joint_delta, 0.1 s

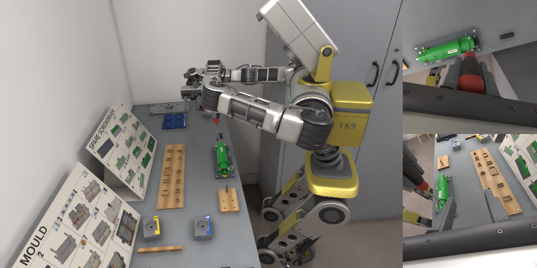R joints 72 33 -61 41 128 -99 -94, 544 -189 192, -21 86 -47, 97 24 0, 50. L joints 99 -11 -93 68 -80 89 -112, 411 -132 202, 0 0 -100, -18 -98 0, 29. Torso joints 392. Base. Camera 128 903 758, 28 -81 -52, -96 -29 -7

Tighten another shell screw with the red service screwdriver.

R500500500501500500500500 L511500491506514494785493 B500500500
